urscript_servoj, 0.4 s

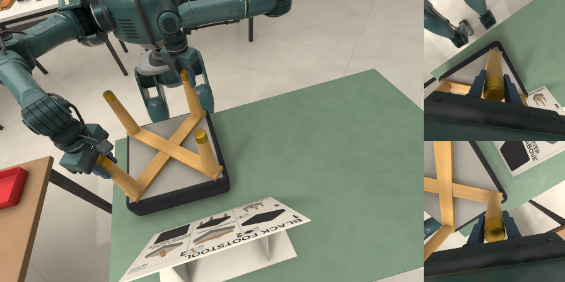R joints 104 22 -108 59 -73 86 -36, 596 -171 291, 1 0 -100, 94 -33 1, 35. L joints 96 34 -86 124 -81 94 47, 332 86 291, -1 0 -100, 69 73 0, 35. Torso joints 391. Base. Camera 927 110 752, -58 1 -81, 21 97 -14
servoj([1.8144, 0.3809, -1.8784, 1.0289, -1.2668, 1.5015, -0.6277]) # right
rq_move(174) # right
servoj([1.6833, 0.5889, -1.4969, 2.1593, -1.4101, 1.6362, 0.8201]) # left
rq_move(174) # left
set_torso([0.391])
set_base([0.000, 0.000, 0.0000])

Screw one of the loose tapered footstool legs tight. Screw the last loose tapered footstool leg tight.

servoj([1.8483, 0.3668, -1.9543, 1.0229, -1.1993, 1.4671, 0.2357]) # right
rq_move(255) # right
servoj([1.6346, 0.5853, -1.4470, 2.1614, -1.4385, 1.6702, -0.0612]) # left
rq_move(254) # left
